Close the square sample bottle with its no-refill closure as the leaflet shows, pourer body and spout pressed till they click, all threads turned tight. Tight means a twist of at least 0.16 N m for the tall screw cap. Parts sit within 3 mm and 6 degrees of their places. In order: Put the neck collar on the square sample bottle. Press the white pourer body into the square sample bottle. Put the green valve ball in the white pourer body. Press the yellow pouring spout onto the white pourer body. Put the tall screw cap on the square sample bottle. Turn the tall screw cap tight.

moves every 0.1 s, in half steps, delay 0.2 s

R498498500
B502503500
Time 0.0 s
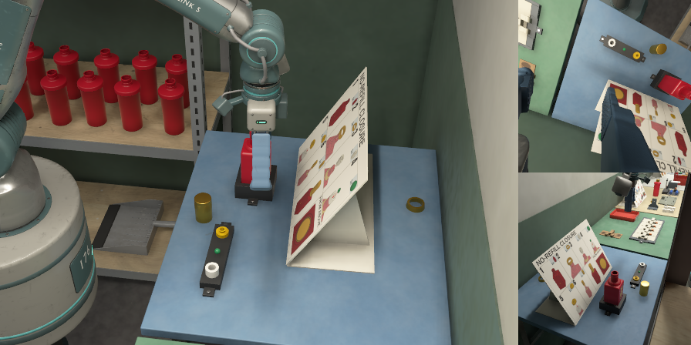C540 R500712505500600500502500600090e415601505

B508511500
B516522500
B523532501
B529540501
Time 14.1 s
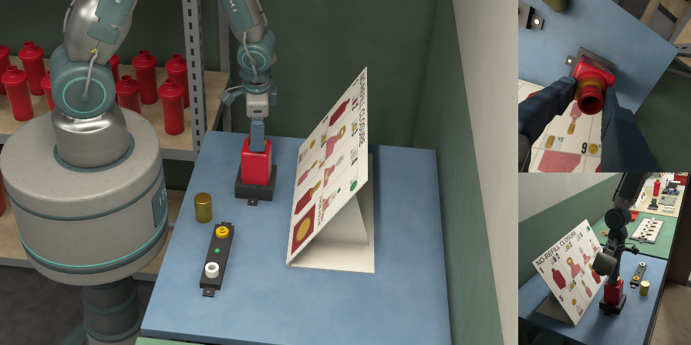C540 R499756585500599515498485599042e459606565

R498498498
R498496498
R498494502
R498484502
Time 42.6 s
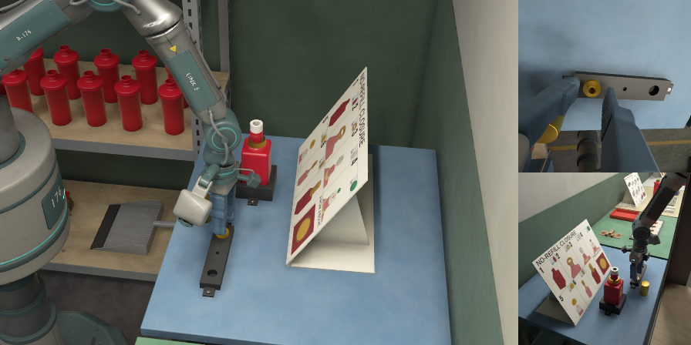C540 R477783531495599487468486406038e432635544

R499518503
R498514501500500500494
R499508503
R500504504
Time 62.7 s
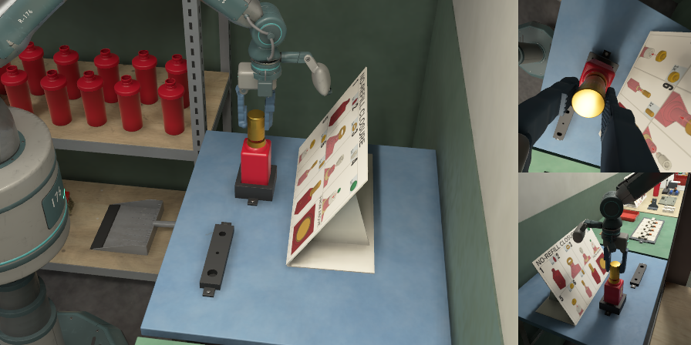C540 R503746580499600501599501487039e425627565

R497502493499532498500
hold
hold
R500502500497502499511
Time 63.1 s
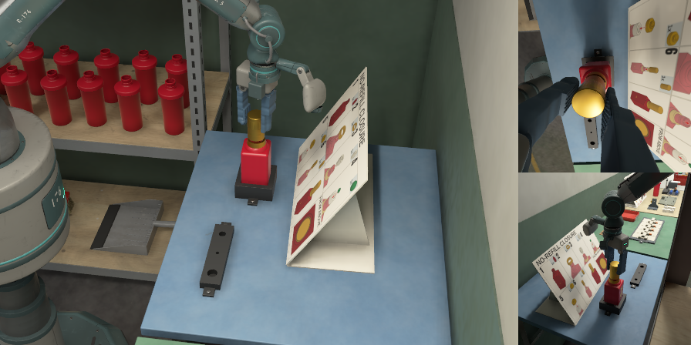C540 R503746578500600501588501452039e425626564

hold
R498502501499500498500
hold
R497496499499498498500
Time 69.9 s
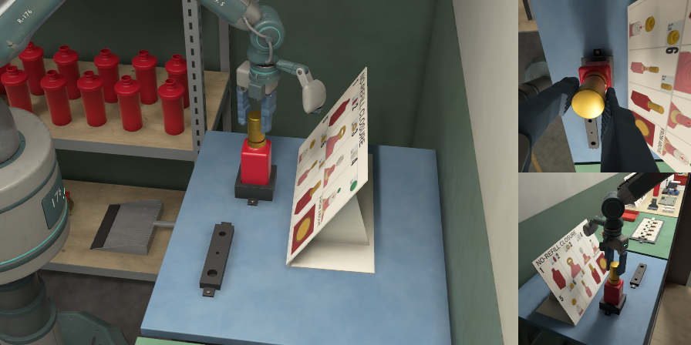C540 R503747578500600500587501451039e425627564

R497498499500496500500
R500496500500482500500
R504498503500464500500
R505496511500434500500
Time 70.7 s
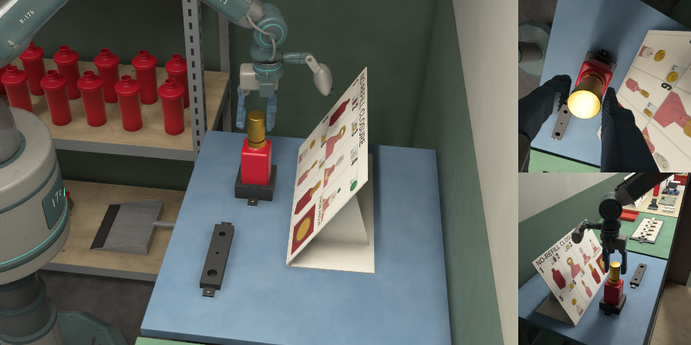C540 R504747581500600500600500507050e426628566

R484496517502390501500
R479496512502390501500
R477498508501390501500
R475498506500390500500
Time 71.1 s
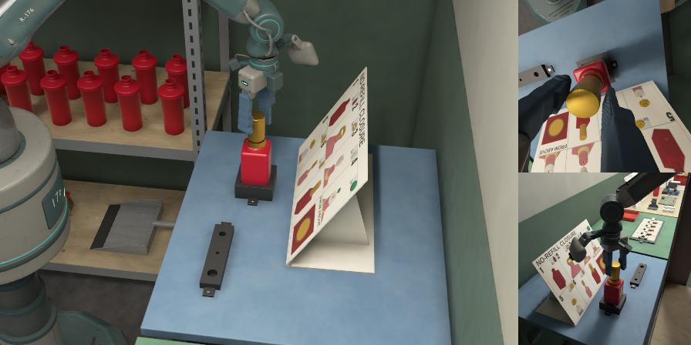C540 R502747586500600500561500579050e425627568

R475498501500390500500
R475496495500390502500
R477496490500390502500
R477498485499390502500
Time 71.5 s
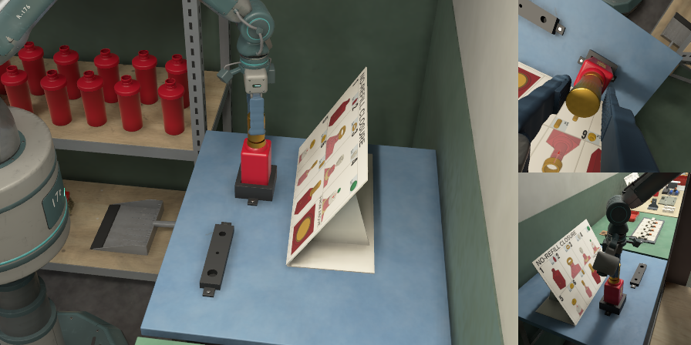C540 R497747587501600500483500598050e422624569

R482498483499390502500
R485498480502390501500
R488498479501390502500
R492498475498392501500
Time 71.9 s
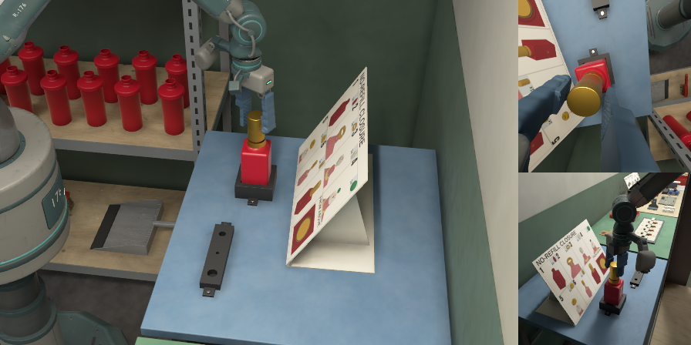C540 R493747584500600500415500553050e420622568

R498496476498392501500
R503496476500390500500
R508498477500390500500
R512498481500390500500
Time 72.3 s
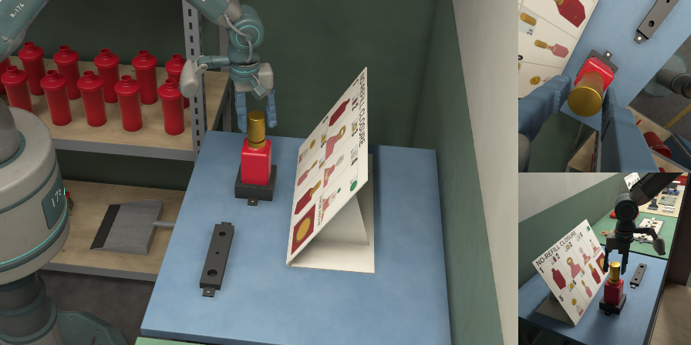C540 R493747579500600500403500474050e419621565

R514498485499394502496
R513498493497418500500
R510498500499446498483
R504496503499472498500
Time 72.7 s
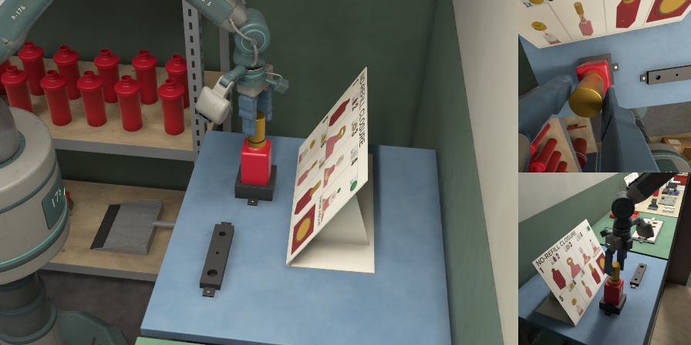C540 R496747575499600500451500413046e421622563

R500496500
R497496499500500500500
R497496499500504500500
R494498500500520500500
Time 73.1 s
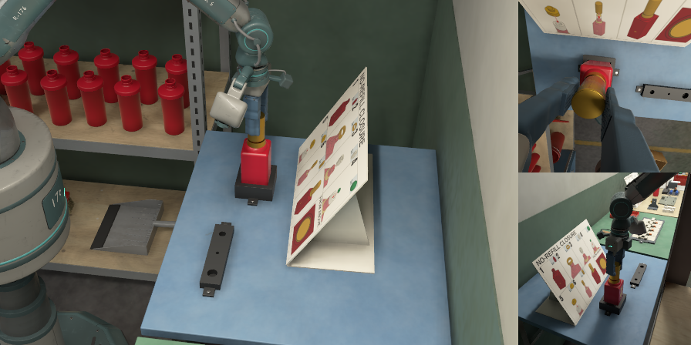C540 R497747576500600500468500405039e422623563

R492498503500540500500
R488498507500570500500
R485498510500596500500
R486498515500606500500
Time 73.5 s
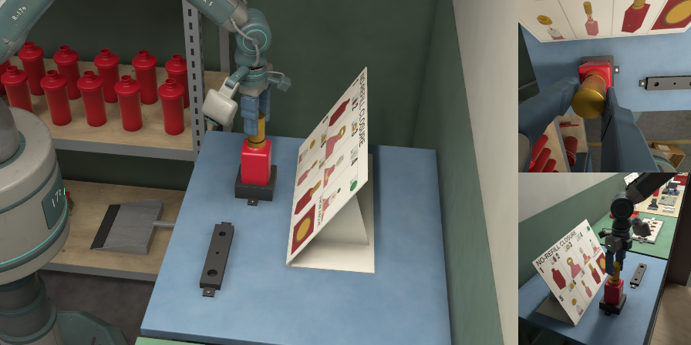C540 R496747576500600500448500415039e421623563

R488498516500608500500
R493498517500610500500
R496498518502610501500
R500498518502608500500
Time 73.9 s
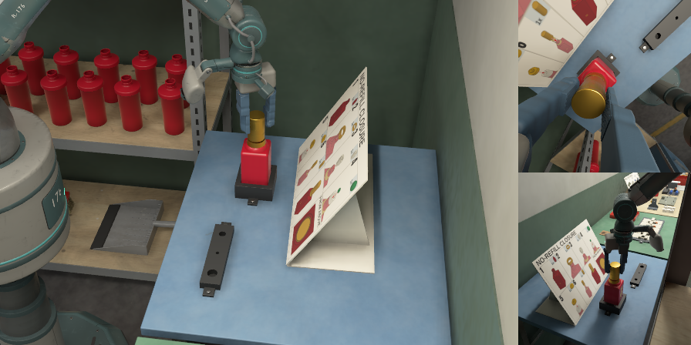C540 R494747579500600499402500478039e420622565

R504498518502608500500
R507498515502610499500
R509498513502610499500
R512498511502608499500
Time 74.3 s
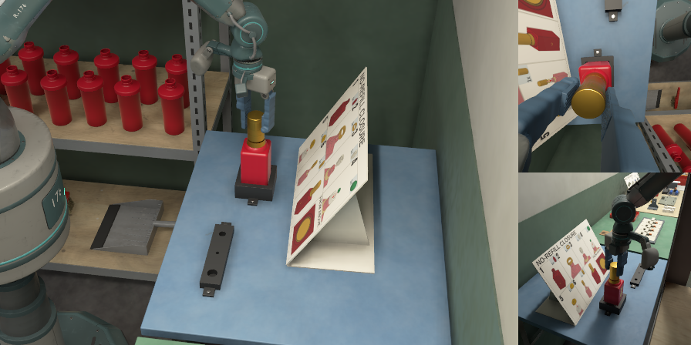C540 R494747583500600499418500557039e420622567

R514498508501608498500
R516498503501610498500
R516498500500610498500
R516498497500608498500
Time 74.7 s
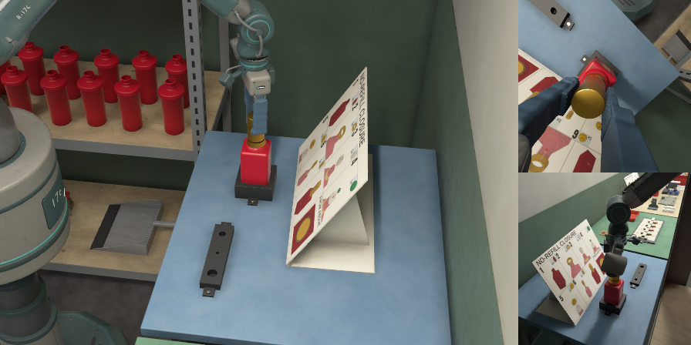C540 R497747586499600499486501599039e422624568

R515498493502608498500
R515498488501610497500
R512498485501610497500
R509498483500610497500
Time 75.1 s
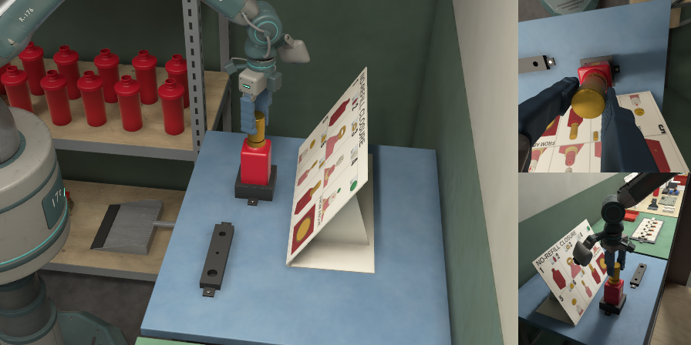C540 R501747585499600500563501578039e425627568

R506498483499608497500
R503498482499608497500
R499498482498606498500
R497498484498584498500
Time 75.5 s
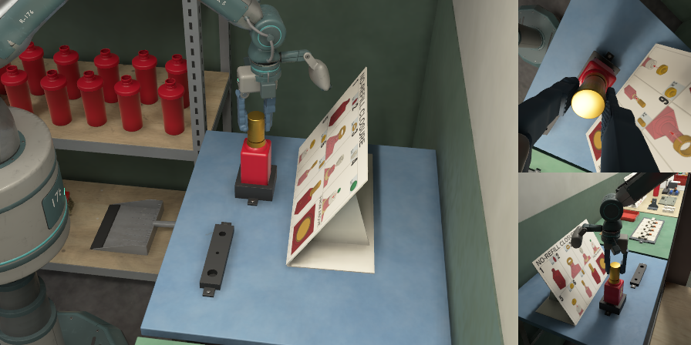C540 R503747581499600501600501507039e426628566

R495498489498558499500
R498498494497530499500
hold
hold
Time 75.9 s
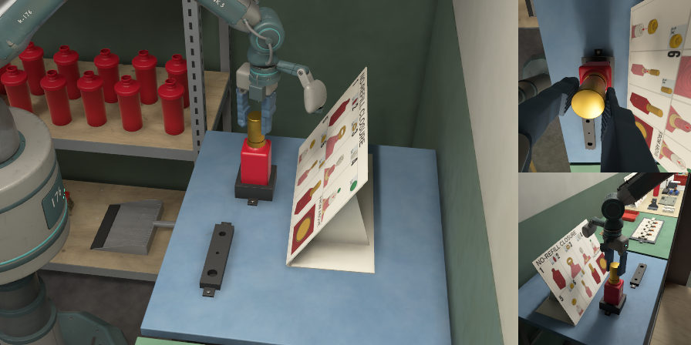C540 R503748578500600501588501452039e425627565

R500498500499500498500
R499498498499500498511
hold
hold
hold
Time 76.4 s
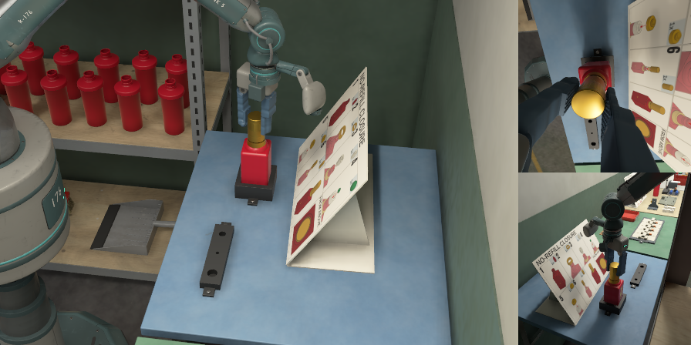C540 R503748578499600500587501451039e425627565

R498496501500498500500
R501496502500484500500
R504498503500466500500
R504498509500436500500
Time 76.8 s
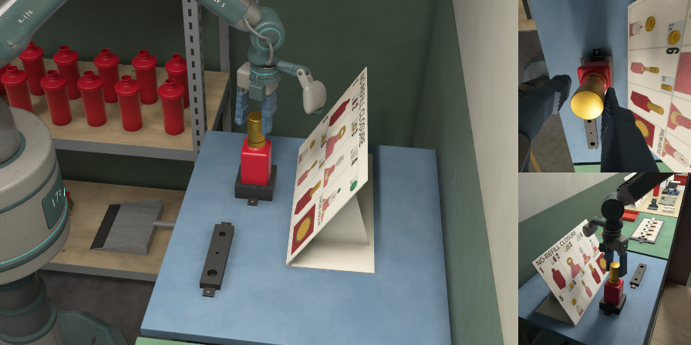C540 R503747578500600500588500453050e425627565

R504498516500408500500
R499498521500396500500
R495498520500394500500
R489496519502394500500
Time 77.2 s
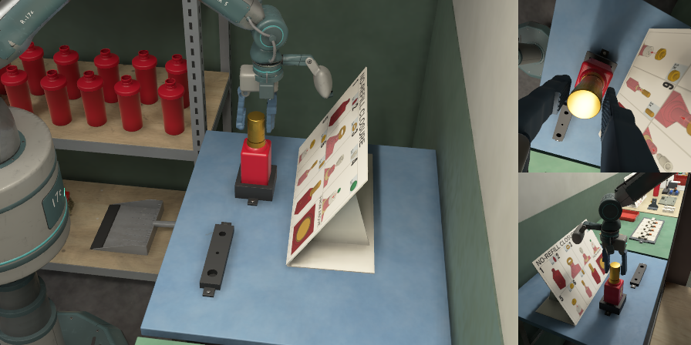C540 R504748581500600500600500505050e426628566

R486496516502396501500
R482496515500396500500
R479498511500396500500
R477498506501396502500
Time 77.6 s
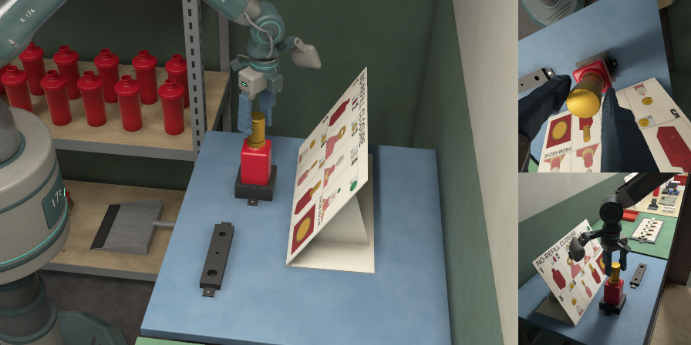C540 R502748585500600500566500575050e425628568

R477498502501394502500
R477498497500394502500
R476496493500396500500
R477496490500396500500
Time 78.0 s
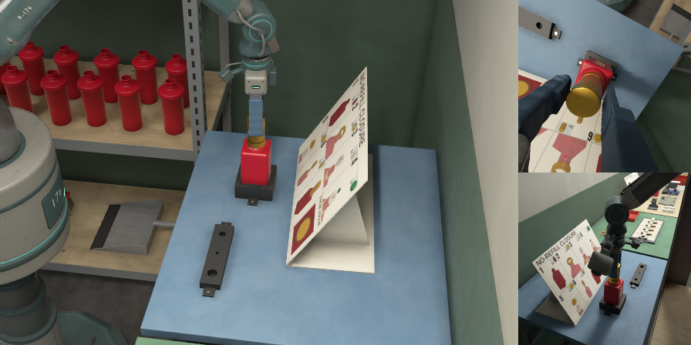C540 R498748587500600500493500600050e423625569

R478498485499396502500
R483498482501396503500
R487496479501394501500
R489498478500394500500
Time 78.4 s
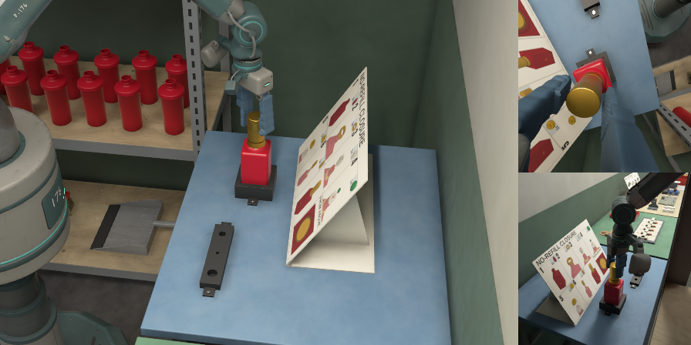C540 R494748585500600500424501565050e420623568

R492498477498396501500
R499498478498396500500
R504498478500394502500
R508498479500394502500
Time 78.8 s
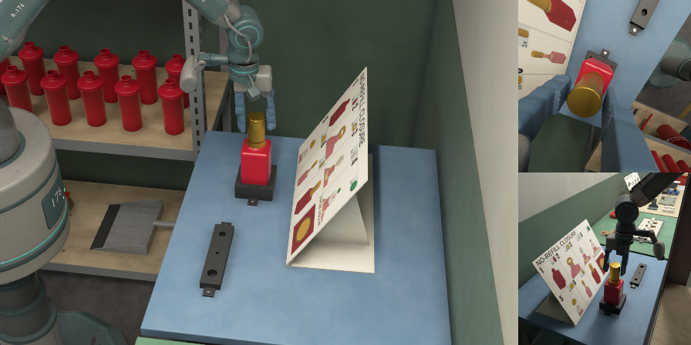C540 R492748580500600500400500492050e419621566

R511496483500400500496
R511496490498422499500
R508498497499448499481
R504498499500474500500
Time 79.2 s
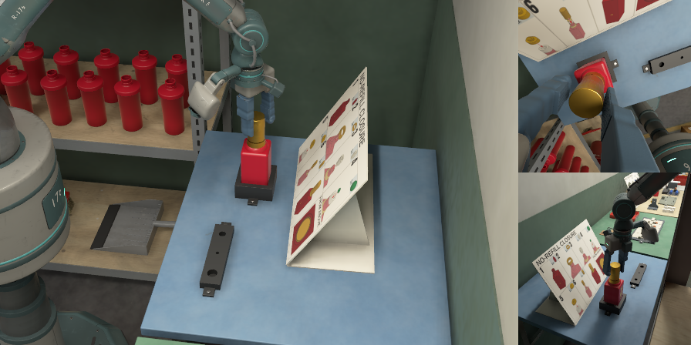C540 R495747576500600501433500426047e421622564

hold
hold
R497498499499504498500
R497498502499520498500
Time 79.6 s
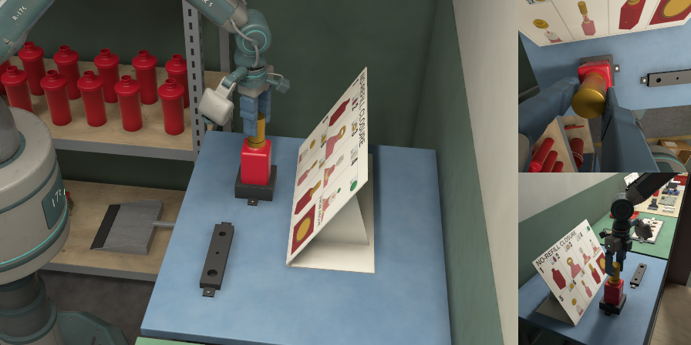C540 R496748576500600500447500415039e421623563

R493500504500542500500
R491500509500572500500
R488500513500600500500
R489500517500612500500
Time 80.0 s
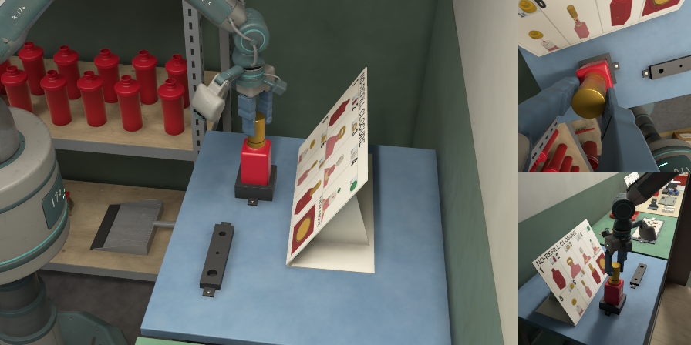C540 R495748577500600500430500429039e421622564

R492500519500614500500
R497500518502614501500
R501500518502612500500
R505500517502612500500
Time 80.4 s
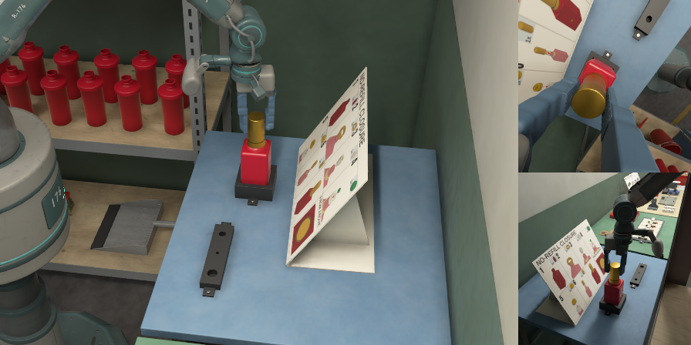C540 R493748581500600499400500504039e420622566

R508500516502614499500
R511500514502614499500
R514500511500612497500
R516500505502612497500
